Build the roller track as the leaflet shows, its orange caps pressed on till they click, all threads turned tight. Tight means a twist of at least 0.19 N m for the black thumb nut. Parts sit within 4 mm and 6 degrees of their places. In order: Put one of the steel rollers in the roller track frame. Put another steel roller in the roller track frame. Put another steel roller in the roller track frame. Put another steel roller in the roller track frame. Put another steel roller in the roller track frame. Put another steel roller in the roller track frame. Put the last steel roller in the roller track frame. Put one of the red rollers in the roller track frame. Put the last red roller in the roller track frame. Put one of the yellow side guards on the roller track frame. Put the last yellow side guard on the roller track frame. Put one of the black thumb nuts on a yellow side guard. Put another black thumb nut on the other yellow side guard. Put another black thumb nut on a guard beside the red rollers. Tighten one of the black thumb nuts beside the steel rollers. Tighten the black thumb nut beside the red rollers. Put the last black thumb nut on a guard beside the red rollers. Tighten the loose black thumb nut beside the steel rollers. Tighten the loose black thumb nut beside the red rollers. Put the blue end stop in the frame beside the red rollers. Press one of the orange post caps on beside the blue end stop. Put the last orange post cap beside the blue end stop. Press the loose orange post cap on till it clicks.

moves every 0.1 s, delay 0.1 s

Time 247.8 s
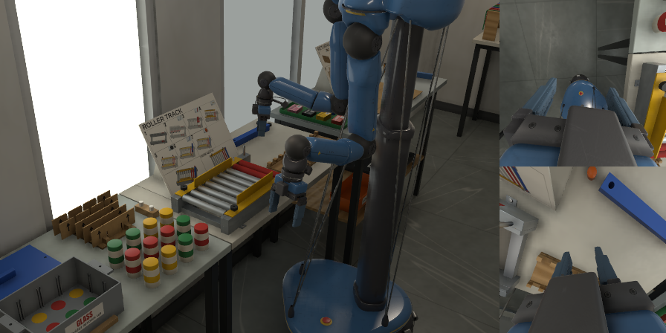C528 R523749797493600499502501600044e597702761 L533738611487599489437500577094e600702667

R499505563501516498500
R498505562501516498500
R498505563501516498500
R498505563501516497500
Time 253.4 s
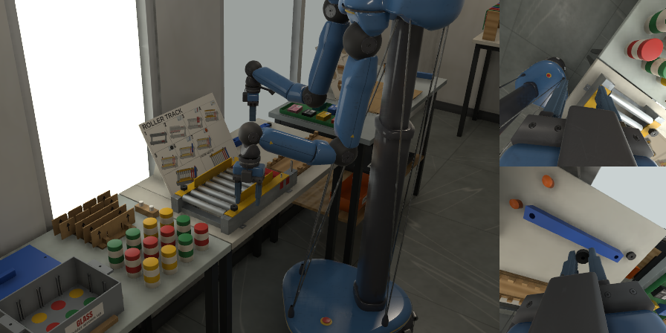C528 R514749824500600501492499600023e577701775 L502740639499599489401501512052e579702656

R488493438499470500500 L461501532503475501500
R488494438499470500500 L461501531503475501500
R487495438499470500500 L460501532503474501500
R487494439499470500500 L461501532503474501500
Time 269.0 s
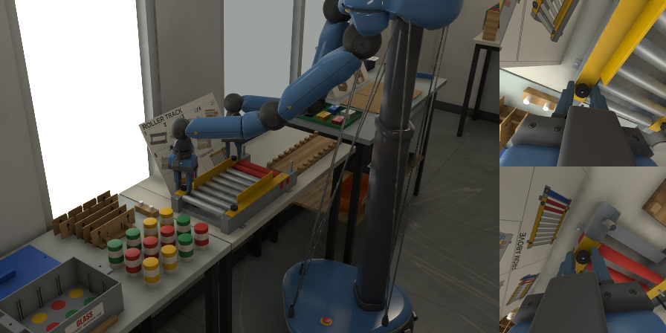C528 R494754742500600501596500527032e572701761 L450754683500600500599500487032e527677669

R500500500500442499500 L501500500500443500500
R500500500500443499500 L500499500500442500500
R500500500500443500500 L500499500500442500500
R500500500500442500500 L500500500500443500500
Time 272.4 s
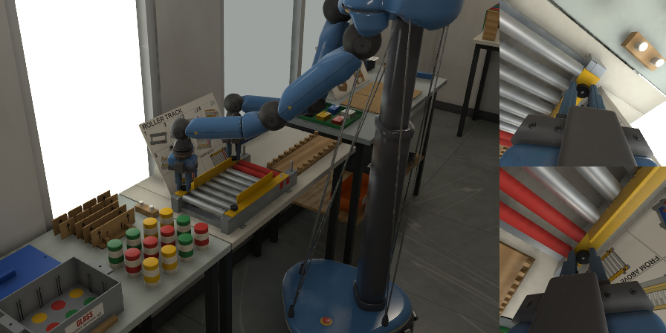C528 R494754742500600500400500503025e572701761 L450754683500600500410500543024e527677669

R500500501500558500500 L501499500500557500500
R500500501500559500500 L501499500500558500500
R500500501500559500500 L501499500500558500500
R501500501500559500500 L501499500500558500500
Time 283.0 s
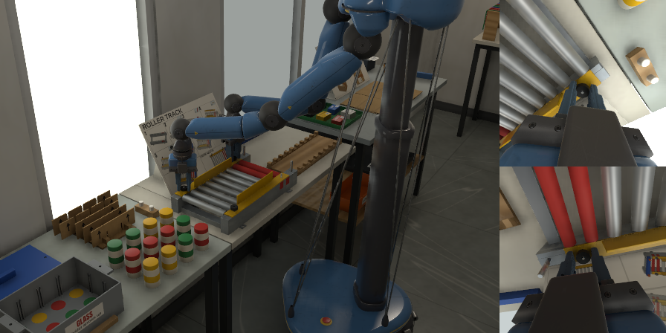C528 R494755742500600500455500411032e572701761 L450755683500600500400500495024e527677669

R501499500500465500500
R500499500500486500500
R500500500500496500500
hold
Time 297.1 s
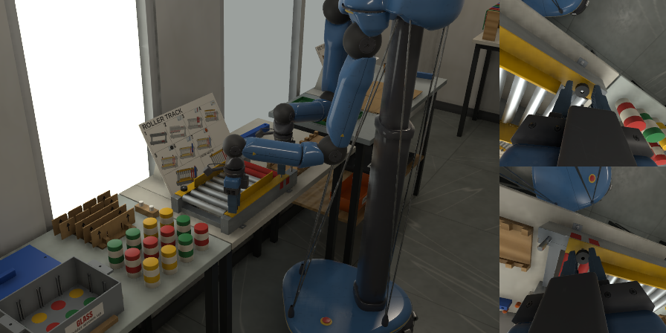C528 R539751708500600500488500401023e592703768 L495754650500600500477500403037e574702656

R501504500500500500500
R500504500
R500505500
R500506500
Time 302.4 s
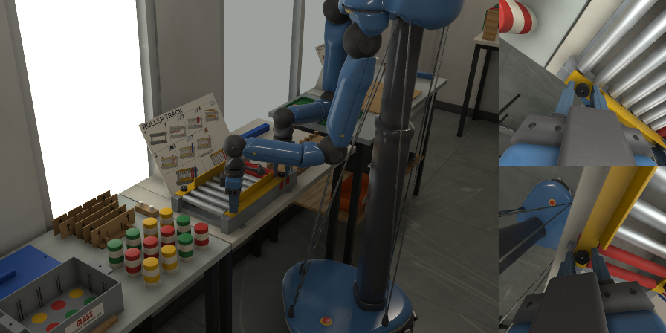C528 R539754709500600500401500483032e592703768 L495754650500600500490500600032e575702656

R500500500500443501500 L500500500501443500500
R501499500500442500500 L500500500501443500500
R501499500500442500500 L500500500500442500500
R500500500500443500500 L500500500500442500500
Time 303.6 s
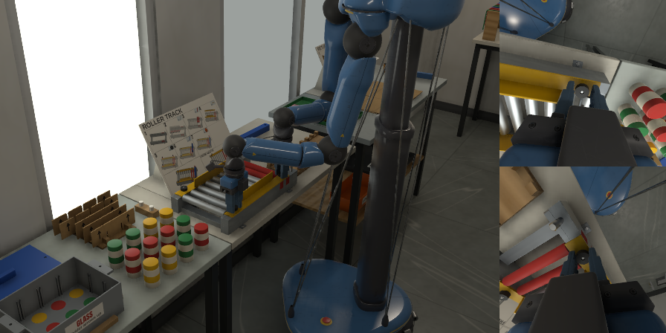C528 R539754708500600500555500416024e592703768 L495754649500600500460500408032e574702656

L500499501500485500500
hold
hold
hold
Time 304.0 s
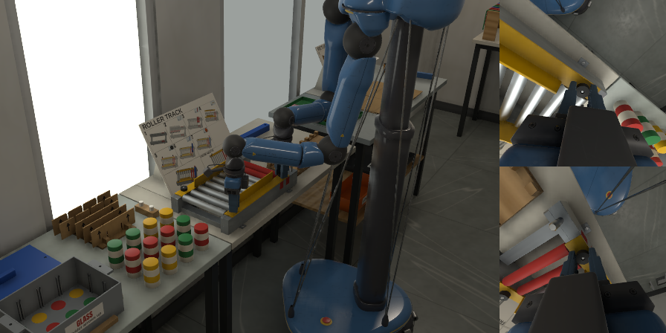C528 R539754708500600500555500416024e592703768 L495754650500600500482500402024e574702656

hold
hold
R500500501500524500500 L500500500500524500500
R500500501500549500500 L500500500500549500500
R500499501500557500500 L500500500500557500500
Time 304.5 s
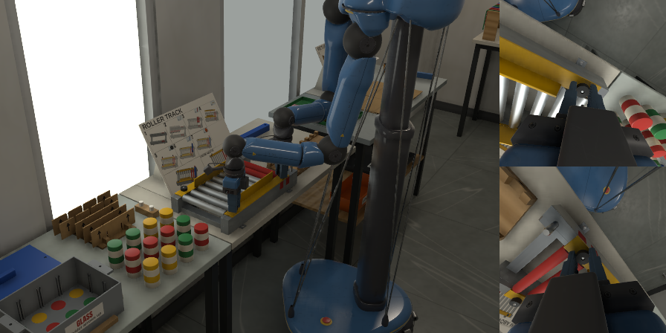C528 R539754708500600500522500402024e592703768 L495754650500600500448500414023e574702656

R500499501500558500500 L500500500500557500500
R500499501500558500500 L500500500500558500500
R500499500500557500500 L500500500500558500500
R500499500500558500500 L500500500500558500500
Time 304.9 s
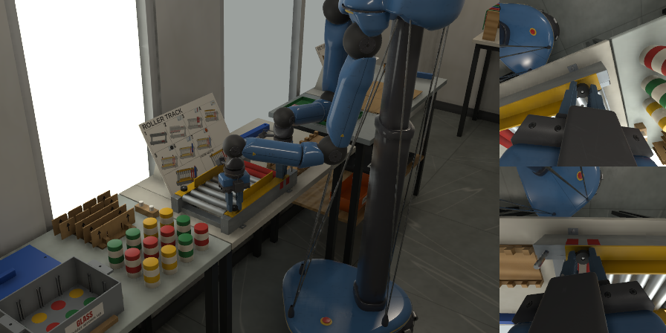C528 R539754709500600500438500421024e592703768 L495754650500600500401500486023e574702656

R500499500500558500500 L500500500500557500500
R500499500500558500500 L500500500500557500500
R500499500500558500500 L500500500500558500500
R500499500500557500500 L500500500500558500500
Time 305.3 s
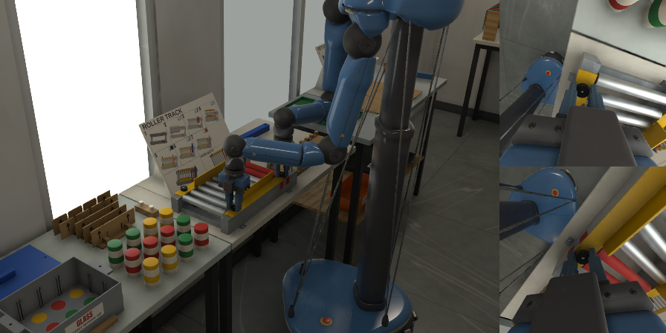C528 R539755709499600500400499498024e592703768 L495754650500600500426500567023e574702656

R500499500500557500500 L500500500500558500500
R499499500500558500500 L500500500499557500500
R499499500500558500500 L500500500499557500500
R499499500500557500500 L501500500500558500500
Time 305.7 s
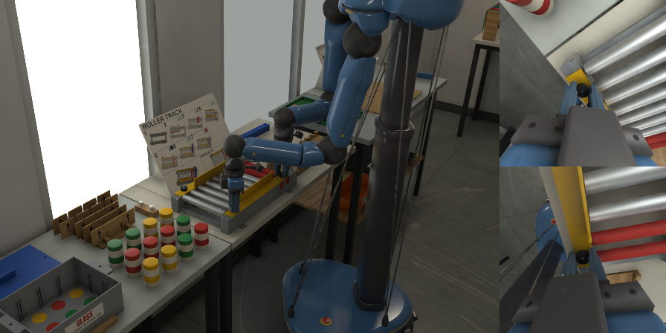C528 R539755709499600500435500576024e592703768 L495754650500600500504500600023e574702656

R499499500500557500500 L501500500500558500500
R499499500500558500500 L501500500500558500500
R499499500500558500500 L500500500500557500500
R499499501500558500500 L500500500499558500500
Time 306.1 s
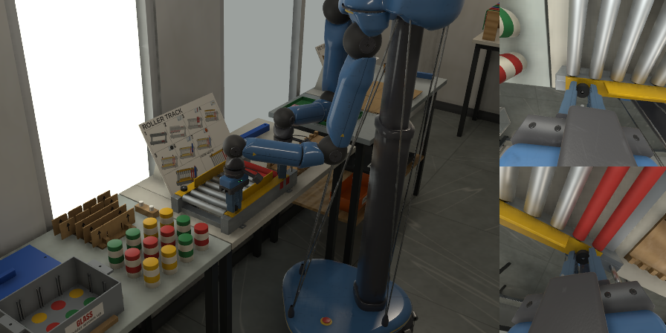C528 R539755709500600500516500599024e592703768 L495754650500600500580500561023e574702656

R499499501500558500500 L500500500499558500500
R499499501500558501500 L500500499500557500500
R500499500500558501500 L500500499500557500500
R500499500500558500500 L500500499500558500500
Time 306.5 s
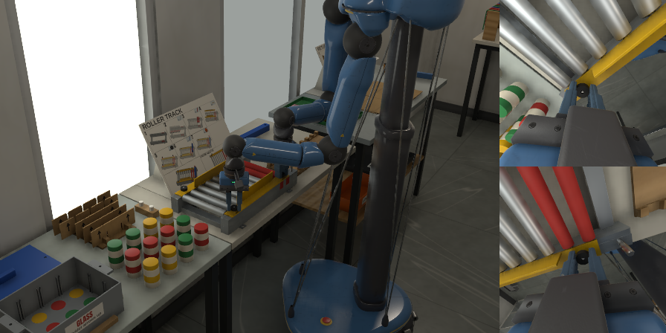C528 R539755709500600500587500550023e592703768 L495754650500600500597500477023e574702656

R500499500500557500500 L500500500500558500500
R500499500500557500500 L500500500500557501500
R500499500500554500510 L500500500500554501510
R499499500500535500509 L500500500500535500509
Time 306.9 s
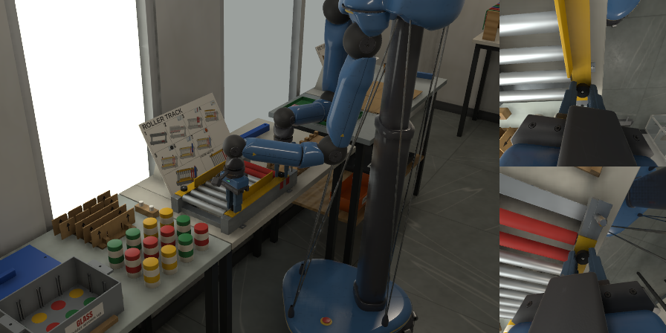C528 R539755709500600500594500467023e592703768 L495754650500600500546500411023e574702656

R499499500500511500500 L500500500500511500500
R499499500500480500500 L500500500500480500500
R500499500500454500500 L500500500500455500500
R501500500500444500500 L500500500500444500500
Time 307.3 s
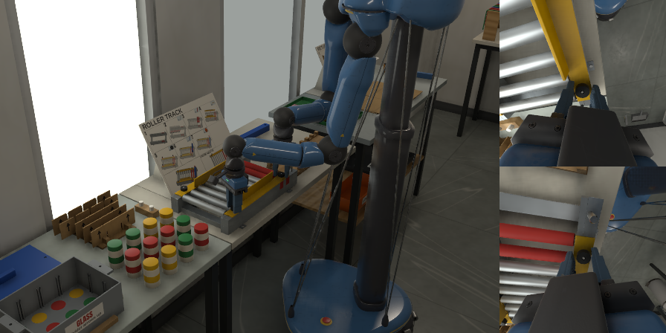C528 R539754709499600500599500490032e592703768 L495754650500600500565500424032e574702656

R501500501500443500500 L500500500500442500500
R500500501500442500500 L500500500500442500500
R500500500500442500500 L500499500500442500500
R500500500500442500500 L500499500500442500500
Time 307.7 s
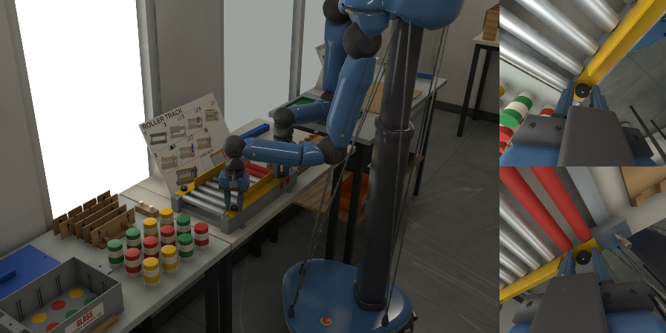C528 R539754709500600500571500570032e592703768 L495754650500600500600500502032e574702656

R500499500500443500500 L500500500500443500500
R500499500500443500500 L500500500500443500500
R500500500500442500500 L501500500500443500500
R500500500500442500500 L501500500500442500500
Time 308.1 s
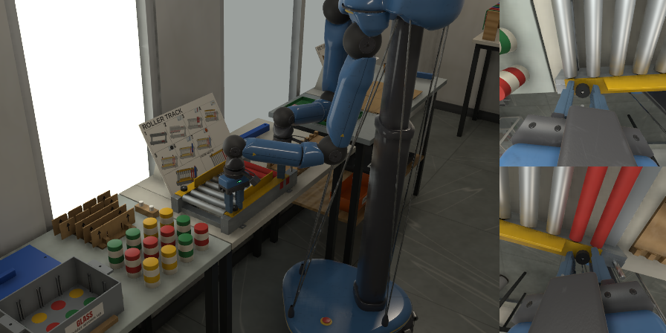C528 R539754709500600500491500600032e592703768 L495754650500600500562500578032e575702656

R500500500500443501500 L500500500500442500500
R501500500500443501500 L500499500500443500500
R501500500500443500500 L500499500500443500500
R500499500500442500500 L500500500500442500500
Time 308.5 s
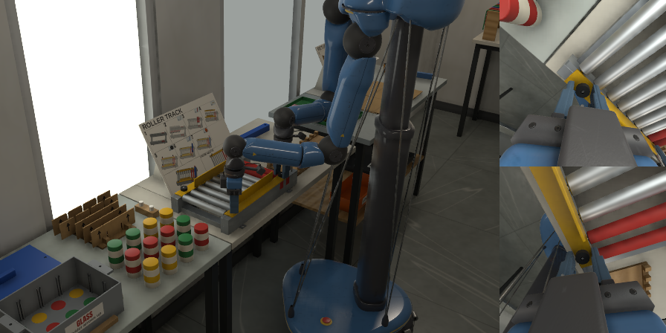C528 R539754709500600500418500557032e592703768 L495754650500600500479500598032e575702656

R500499500500442500500 L500500500500442500500
R500500500500442500500 L500500500500443500500
R500500500500443500500 L500500500500443501500
R500500500500443501500 L500499500500442501500
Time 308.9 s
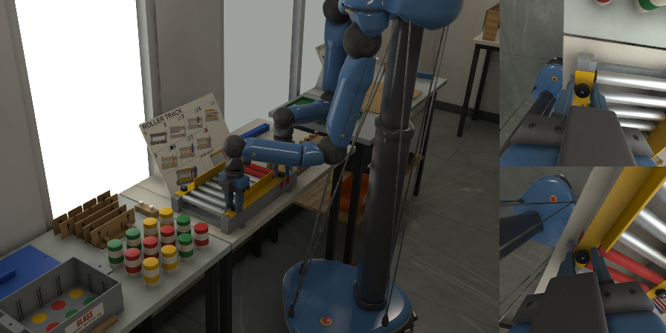C528 R539754709500600500404500473032e592703768 L495755650500600499411500546032e575702656

R500500500500443501500 L500499500501442500500
R500500500500443500500 L500500500501443500500
R500499500500442500500 L500500500500443500500
R500499500500442500500 L500500500500443500500
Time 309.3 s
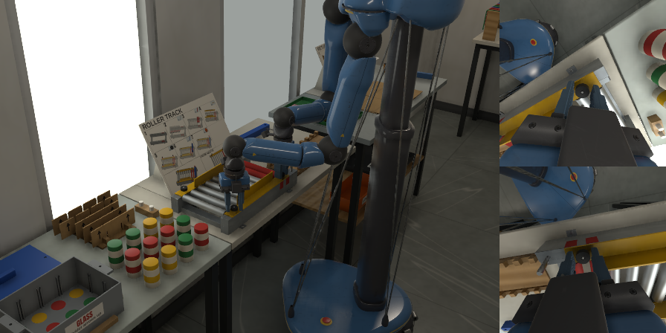C528 R539754709500600500460500408032e592703768 L495754650500600500408500461032e574702656

R500500500500442500500 L500500500500442500500
R500500500500443500500 L501500500500442500500
R500500500500446501481 L500499500500446500481
R500500500500465501500 L500499500500465500500
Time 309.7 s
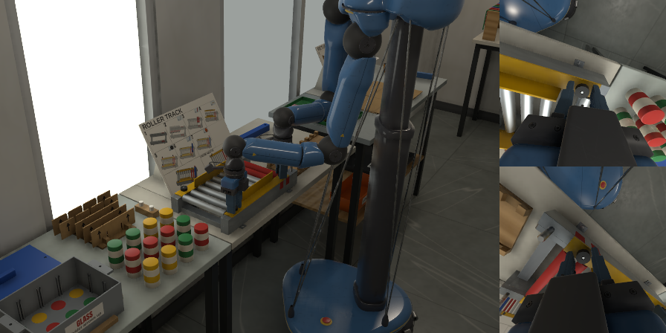C528 R539754709500600500543500410032e592703768 L495754650500600500469500405032e574702656

R501500500500485500500 L500500500500485500500
hold
hold
hold
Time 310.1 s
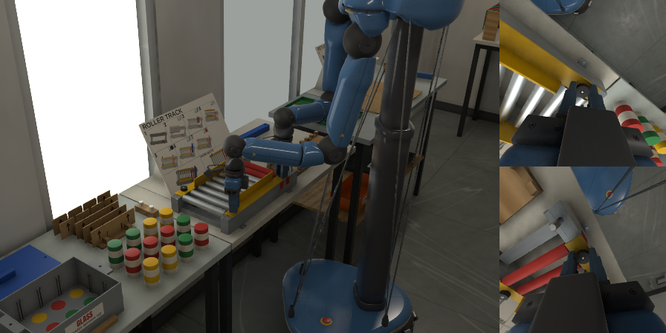C528 R539754708499600500555500416025e592703768 L495754650500600500482500402024e574702656

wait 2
R500500501500525500500 L500500500500524500500
R500500501500549500500 L500500500500549500500
R500500501500557500500 L500500500500557500500
R500500501500558500500 L500500500500558500500
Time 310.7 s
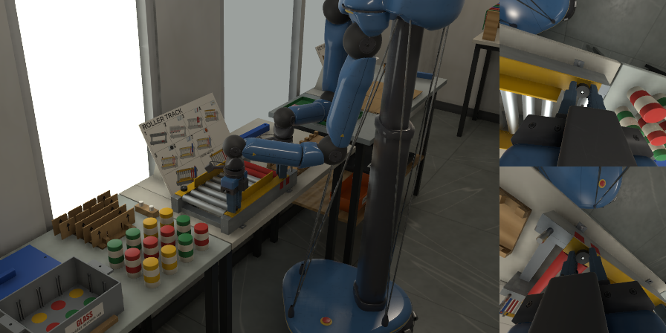C528 R539754709499600500500500400025e592703768 L495754650500600500431500428024e574702656

R500500501500558500500 L500500500500558500500
R500500500500558500500 L500500500500558500500
R500500500500558500500 L500500500500558500500
R500500500499558500500 L500500500500557500500
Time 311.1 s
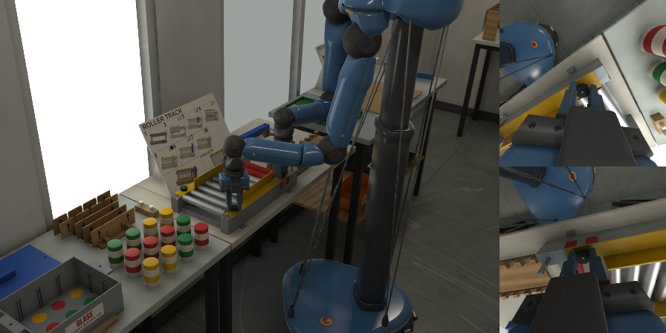C528 R539754709499600500423500437025e592703768 L495754650500600500400500507024e574702656

R500500500499558500500 L500500500500557501500
R500500500500557500500 L500500500500558501500
R500500500500557500500 L500500500500558500500
R500500500500558500500 L500500500500558500500
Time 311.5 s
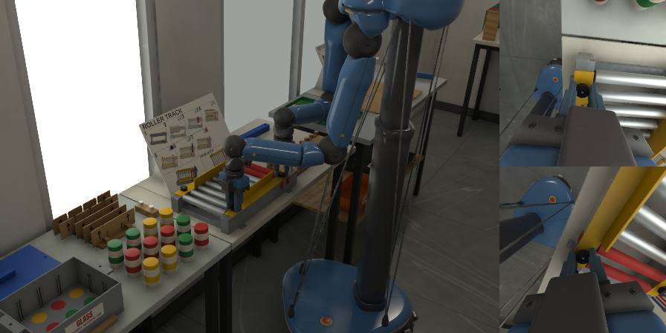C528 R539755709500600500402500519025e592703768 L495754650500600500442500582024e574702656

R499500500500558500500 L500500500500557500500
R499500500500557500500 L500499500500557500500
R499500500500558500500 L500499500500558500500
R499500500500558500500 L500499500500558500500
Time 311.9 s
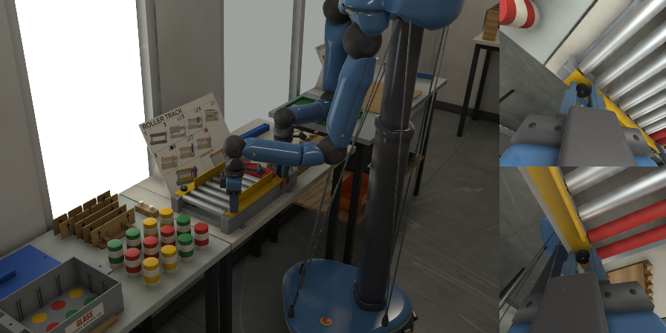C528 R539755709500600500452500588025e592703768 L495755650500600500526500597024e574702656

R499500500500558500500 L500499500500558500500
R499500500500557500500 L500499500500557500500
R499500501500557500500 L500499500500557500500
R499500501500558500500 L500499500500558500500
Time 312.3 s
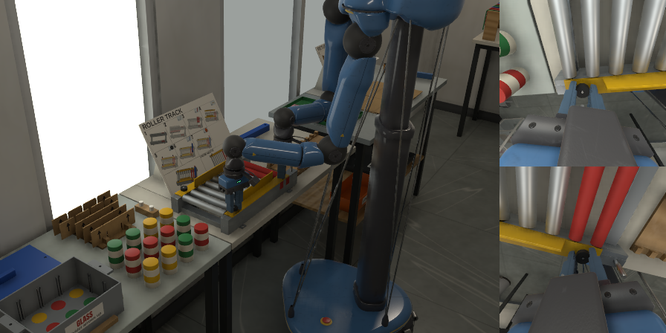C528 R539755708500600500537500593025e592703768 L495755650500600500591500542024e574702656

R499500501500558500500 L500499499500558500500
R499500501500558500500 L500499499500558501500
R499500501500558500500 L500499499500557501500
R499500501501558500500 L500499500499557500500
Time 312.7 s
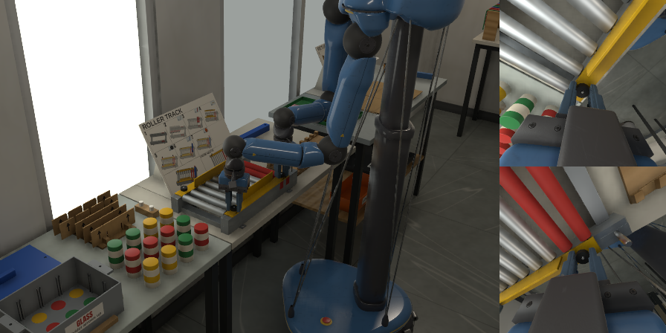C528 R539755708500600499595500530025e592703768 L495755650500600501590500456024e574702656

R499500501501558500500 L500499500499558500500
R499500501501554500510 L500499500500554500510
R500500501500535500507 L500499500500535500508
R500500501500510500500 L500499500500511500500
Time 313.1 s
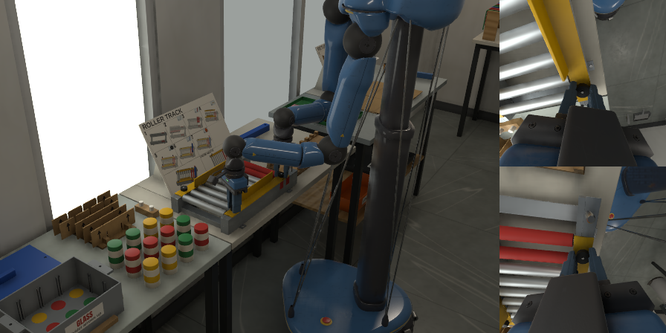C528 R539755708500600499591500458025e592703768 L495755650500600500537500407024e574702656

R500500501501480500500 L500499500500480500500
R500500500501455500500 L500499500500454500500
R500500500500444500500 L501500500500444500500
R500500500500442500500 L501500500500443500500
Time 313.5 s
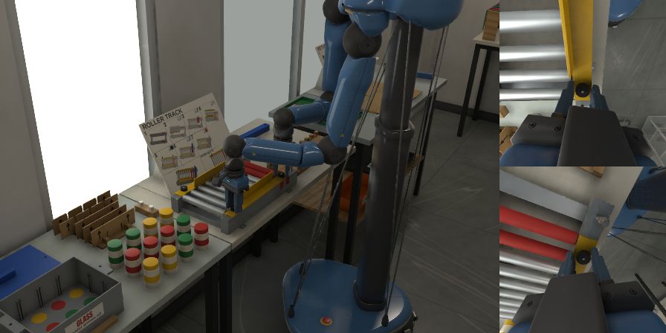C528 R539755709500600500599500511032e592703768 L495754650500600500580500440032e574702656

R500499500500442500500 L500500500500442500500
R500499500500442500500 L500500500500442500500
R500500500500443500500 L500500500500443500500
R500500500500443500500 L500500500500443500500
